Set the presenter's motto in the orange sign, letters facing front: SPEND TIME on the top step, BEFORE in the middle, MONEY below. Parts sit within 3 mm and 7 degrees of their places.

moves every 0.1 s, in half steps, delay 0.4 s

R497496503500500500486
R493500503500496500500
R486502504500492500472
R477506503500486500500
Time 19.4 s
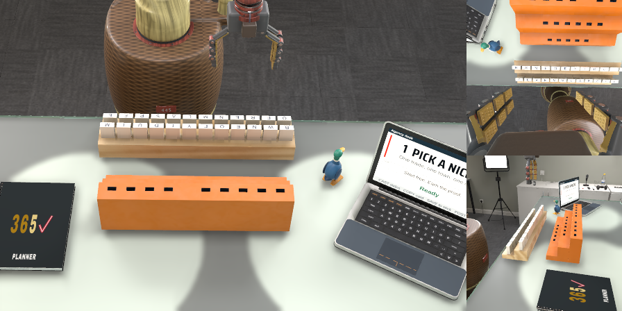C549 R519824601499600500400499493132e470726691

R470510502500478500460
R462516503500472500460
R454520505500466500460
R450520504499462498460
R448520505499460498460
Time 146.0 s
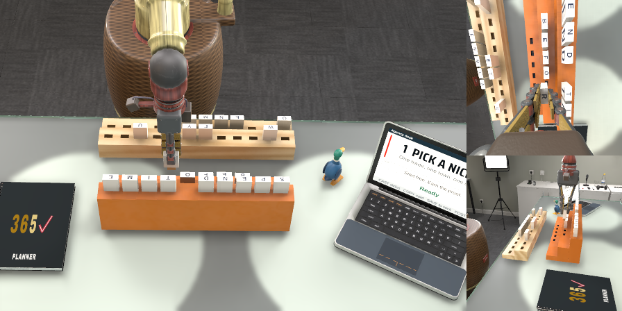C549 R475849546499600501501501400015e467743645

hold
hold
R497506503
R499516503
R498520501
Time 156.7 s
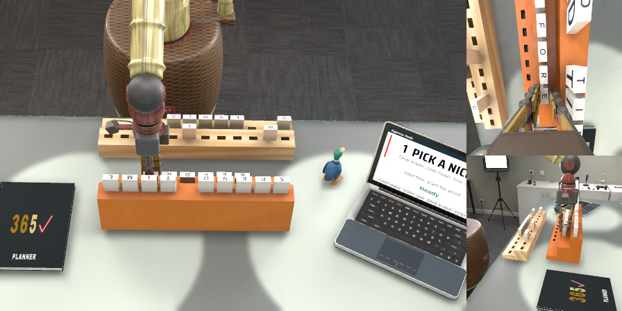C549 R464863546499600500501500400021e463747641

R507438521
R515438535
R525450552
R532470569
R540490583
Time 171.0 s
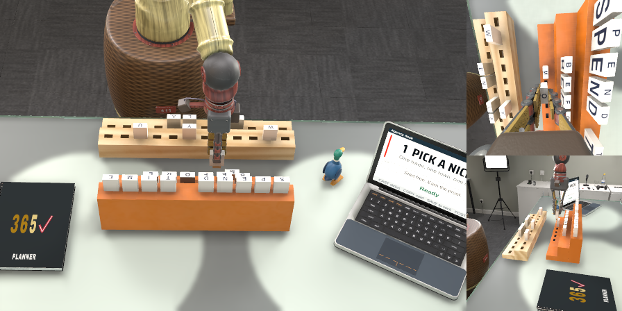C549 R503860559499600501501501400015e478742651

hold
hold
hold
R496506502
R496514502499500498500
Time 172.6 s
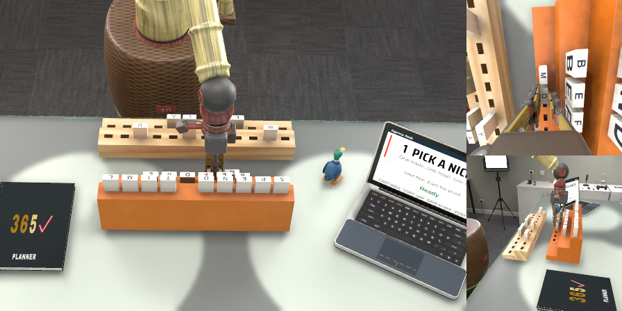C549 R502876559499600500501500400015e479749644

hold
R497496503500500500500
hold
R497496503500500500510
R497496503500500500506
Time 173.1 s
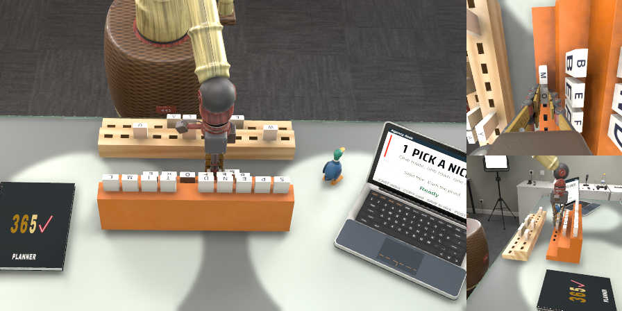C549 R502876559500600500501500400015e479748644

hold
hold
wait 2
R498496501500500500507
R498484501
R498468501
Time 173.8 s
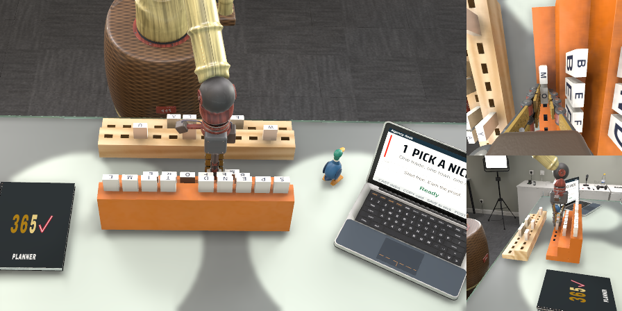C549 R502876559500600500501500400017e479748644

R500452509
R498446520
R501440537
R501438552
R503448573
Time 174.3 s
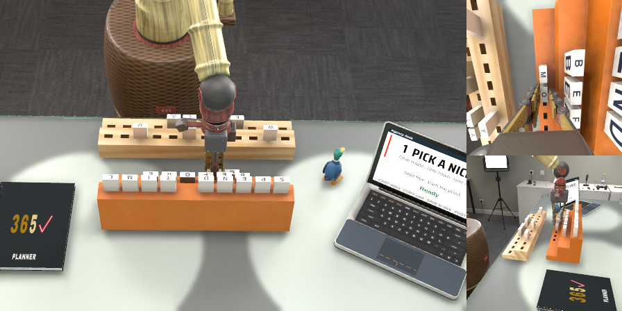C549 R502873558500600500501500400021e479747645

R504462590500500500500
R506476604
R507484611
R508498608
R506508598
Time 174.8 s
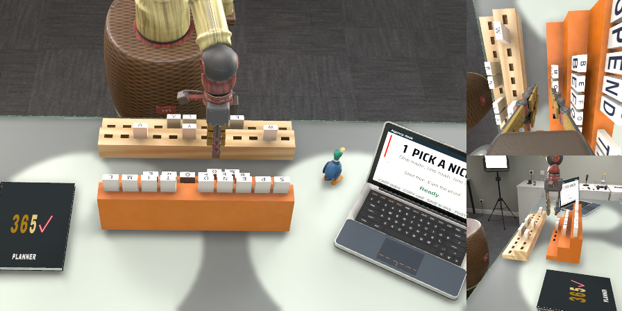C549 R503859569500600500501500400028e476739659

R504516579
R503518562
R501518541
R499518527
R497512514
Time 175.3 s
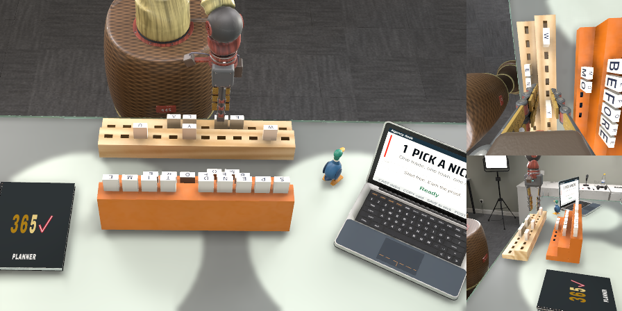C549 R506857596499600499501499400028e472732680

hold
R498498501500500500500
hold
hold
R497504503
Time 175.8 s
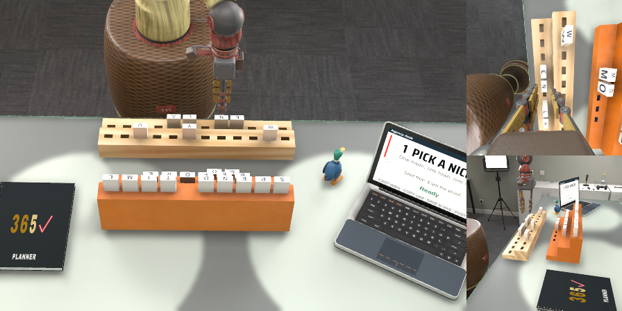C549 R507862606499600500501500400028e471732685

R497514503
R497528503
R498538501
R498544501
R498544501500500500495
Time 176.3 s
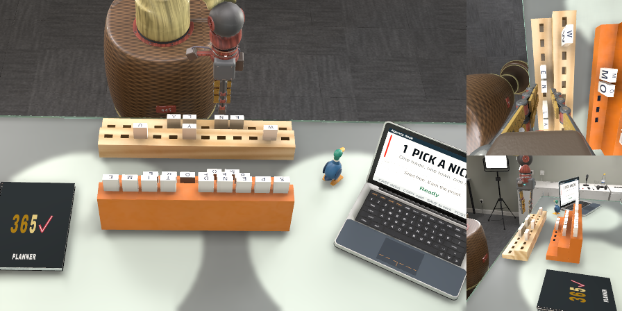C549 R507863606499600500501500400028e472732684

R497536503
R497526503498500501480
R497514503
R496506502
hold
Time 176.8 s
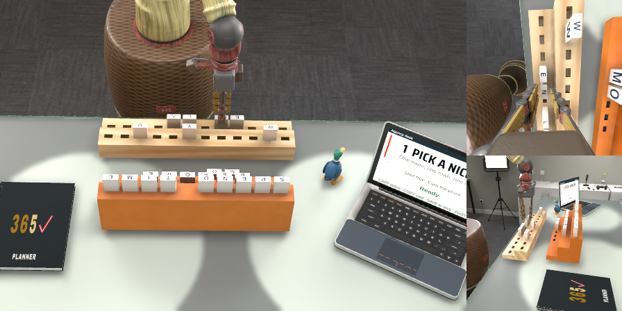C549 R507873606499600500501500400028e474734678

hold
R496484502
R498468501
R499446503
R497432503
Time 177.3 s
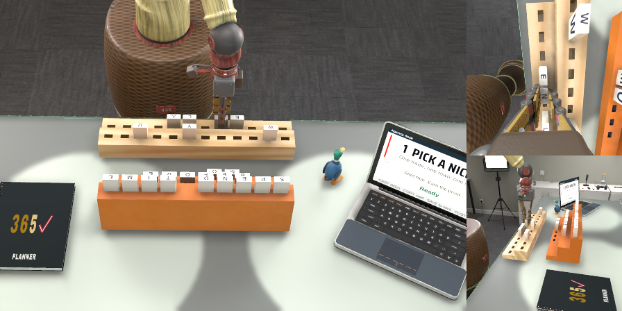C549 R507877606499600499501499400015e475736676

R493424490
R488426472502500499500
R484438453
R479456437
R474474420
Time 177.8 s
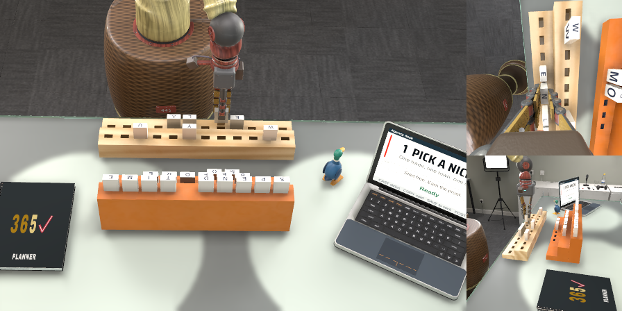C549 R507868606499600499501499400015e473733682

R469488409
R468494401
R466496401
R467502410
R472510421
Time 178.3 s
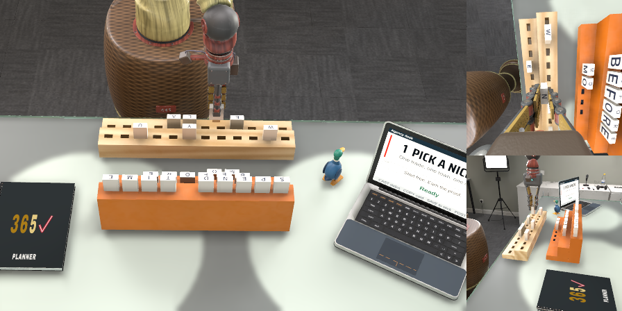C549 R502854592499600501501501400015e472732678

R478526433
R482542449
R486552467
R490552482
R496546495
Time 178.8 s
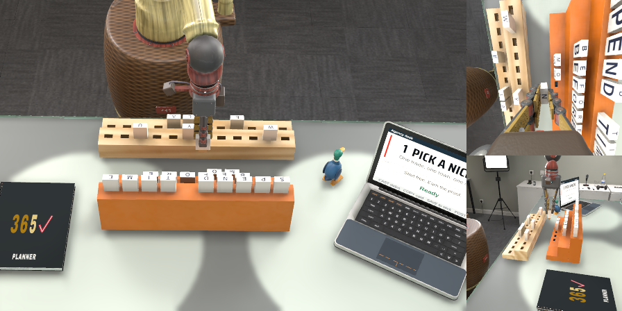C549 R494856565499600501501501400015e473740655

R498534501
R497518503
hold
hold
hold
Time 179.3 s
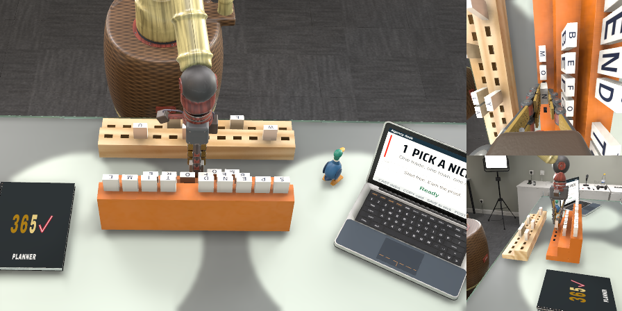C549 R491868558499600501501501400015e474745648

R499506503
R499516503
R499522503
R498518501
R497520503
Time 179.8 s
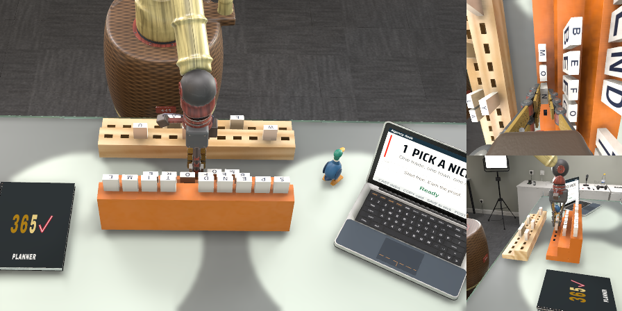C549 R491871558499600500501500400015e474745647

R496522502
R496516502
hold
R496504502
R496498502
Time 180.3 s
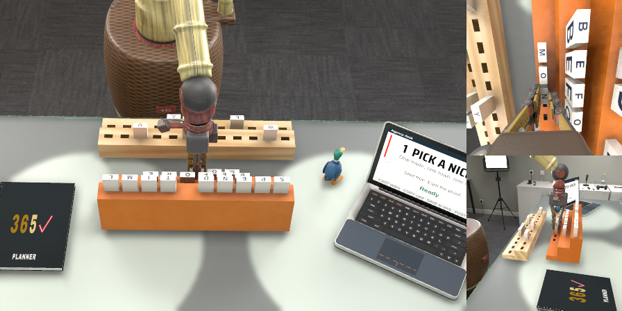C549 R491876559499600500501500400015e475747644

R496496502
hold
hold
R497496503500500500500
hold
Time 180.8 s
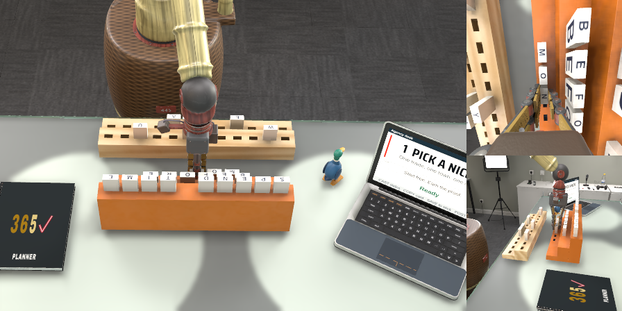C549 R491876558499600501501501400015e475748644

hold
hold
R497496503500500500510
R497496503500500500506
hold
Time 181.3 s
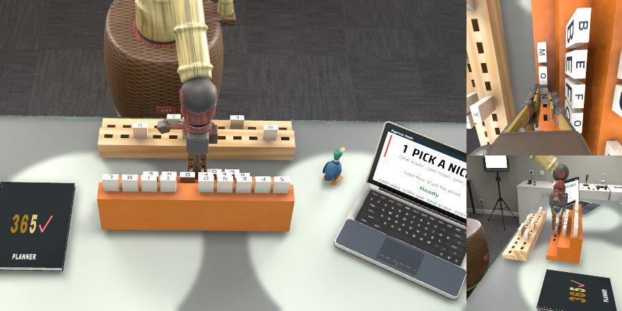C549 R491876558499600501501501400015e475747645

hold
hold
hold
R498492501498500501507
R498478501
R500462504
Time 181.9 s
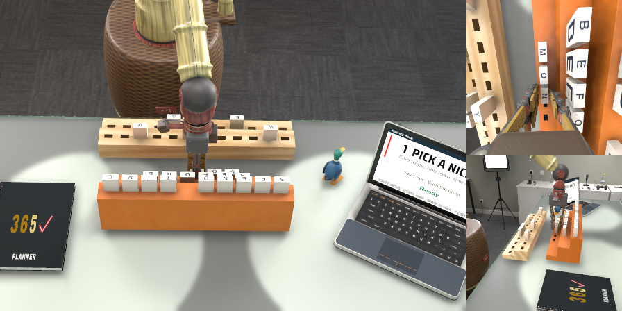C549 R491876559499600501501501400024e475747645

R502448510
R507442521
R514440533
R522444550
R531456565
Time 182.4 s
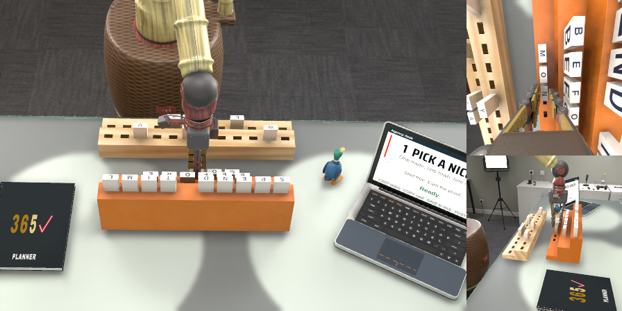C549 R492869559498600500501500400024e474745648

R537468580
R543482588
R545488594501500497500
R546490596
R544494592
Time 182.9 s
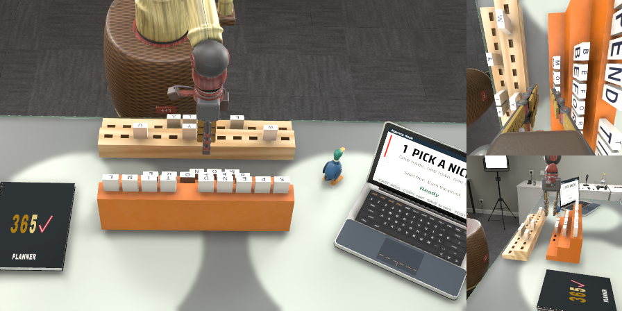C549 R498858570498600499501499400028e474738659

R541504585
R535512574
R527518558
R518518542
R509520526
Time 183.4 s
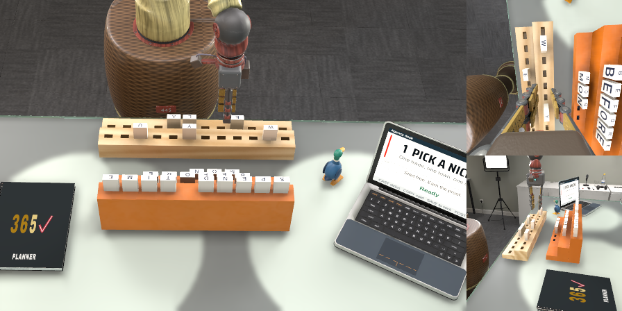C549 R511856594499600499501499400028e474733677

R504516514
R501508508
hold
hold
hold
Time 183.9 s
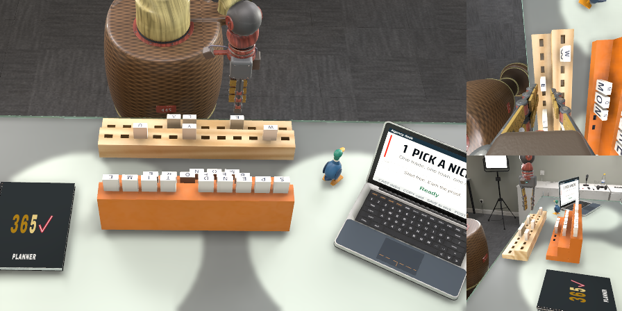C549 R517861606499600499501499400028e475732682

R496506502
R496518502
R498532501
R498540501
R499544503
R497544503500500500495
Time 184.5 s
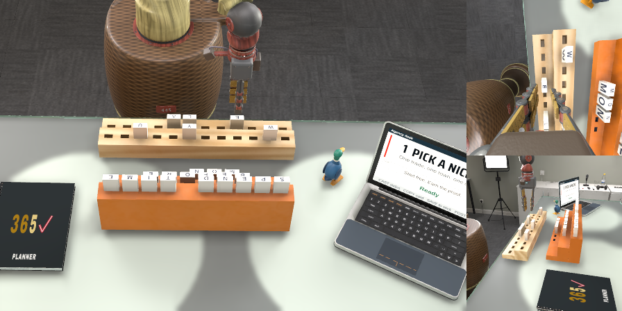C549 R517862606499600500501500400028e475732682

R497534503
R496524502498500501480
R496512502
R497504503
hold
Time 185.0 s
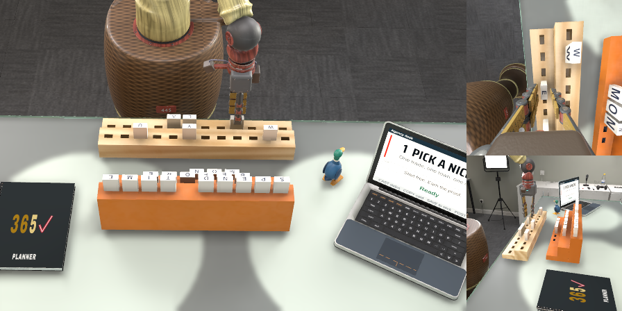C549 R517873606499600500501500400028e478735676

hold
R498484501
R498468501
R496448500
R492438497
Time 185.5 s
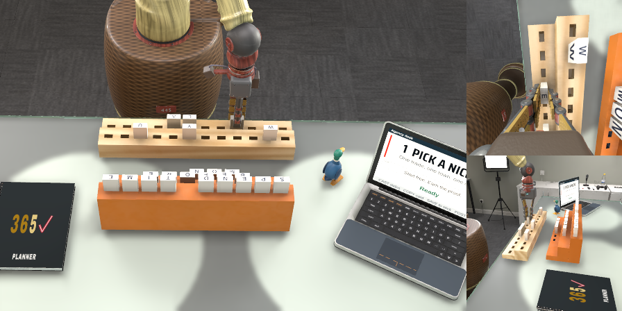C549 R517877606499600499501499400015e479736674

R485430485
R477430473
R464442457502500499500
R456456443
R445472430
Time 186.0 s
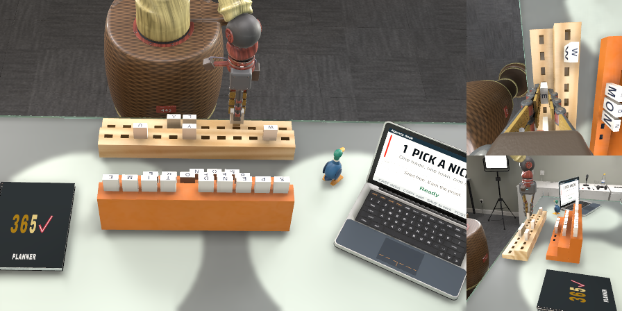C549 R516867605499600499501499400015e476733680

R438482422
R434486419
R434484418
R434484419
R435488421
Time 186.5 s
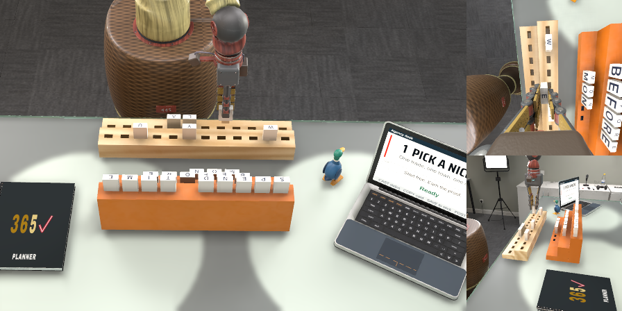C549 R507855593500600501502501400015e473732677

R440498428
R449512437
R460532452
R470548465
R480558480
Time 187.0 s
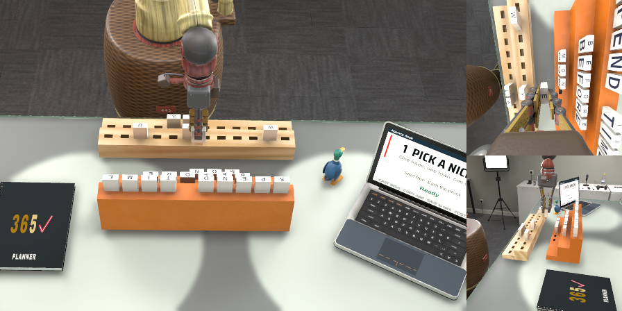C549 R490853571500600501501501400015e471736663

R490558491
R496548500
R499536503498500501500
R499518503
hold
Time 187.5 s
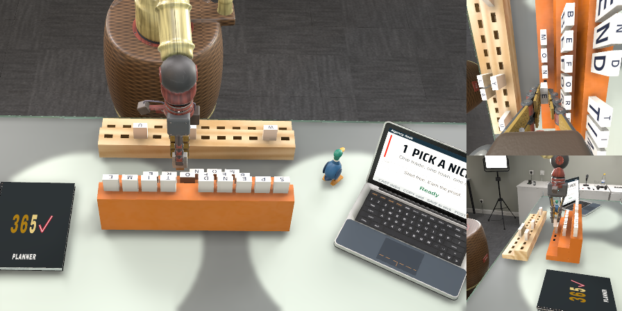C549 R481862559499600501501501400015e469742651

hold
hold
R497506503
R497516503
R497522503
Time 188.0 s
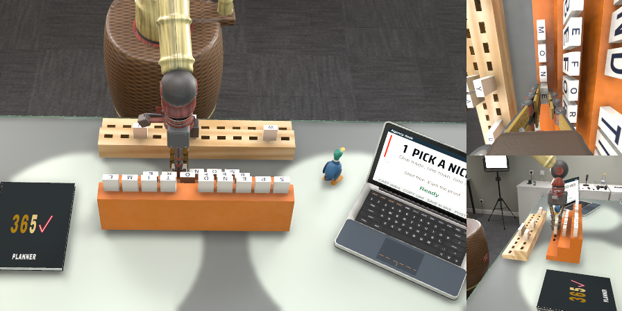C549 R480871558499600500502500400015e470745647

R496520502
R496520502
R496522502
R496518502
R496512502
